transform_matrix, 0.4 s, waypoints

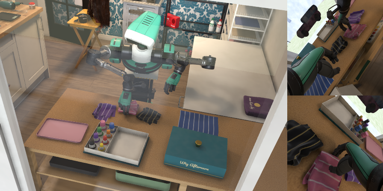R 626 -27 826, -19 3 -98, 97 -11 -20, 41, tips 15 19 124, 24 74 125, 7 75 125, -10 40 66, -22 39 59. L 491 228 920, 0 0 -100, -86 51 0, 19, tips 15 -30 124, 23 -63 125, 6 -64 125, -10 -40 66, -21 -39 59. Base. Camera 2040 152 1993, -81 -5 -59, -11 99 7
right matrix: 0.118 0.974 -0.194 0.626 0.993 -0.115 0.029 -0.027 0.006 -0.196 -0.981 0.826; gripper: 0.041; thumb: 0.015 0.019 0.124; index: 0.024 0.074 0.125; middle: 0.007 0.075 0.125; ring: -0.010 0.040 0.066; little: -0.022 0.039 0.059
left matrix: -0.514 -0.858 -0.004 0.491 -0.858 0.514 -0.004 0.228 0.005 0.001 -1.000 0.920; gripper: 0.019; thumb: 0.015 -0.030 0.124; index: 0.023 -0.063 0.125; middle: 0.006 -0.064 0.125; ring: -0.010 -0.040 0.066; little: -0.021 -0.039 0.059
base: 0.000 0.000 0.000

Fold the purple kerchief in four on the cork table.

right matrix: 0.386 0.914 -0.125 0.642 0.923 -0.382 0.051 -0.034 -0.002 -0.135 -0.991 0.852; index: 0.024 0.074 0.126; ring: -0.010 0.040 0.065; little: -0.021 0.039 0.059
left matrix: -0.514 -0.858 -0.004 0.491 -0.858 0.514 -0.004 0.227 0.005 0.001 -1.000 0.920; index: 0.024 -0.064 0.125; little: -0.021 -0.040 0.059
